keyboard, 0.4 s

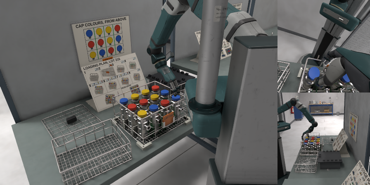R 156 496 950, 26 96 8, 22 2 -98, 58, tips 15 10 124, 24 83 125, 6 84 125. Base. Camera 1443, -3 46 89, 100 6 0

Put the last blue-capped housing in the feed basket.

> d31 r24 w9 i7 e15 l6 x1
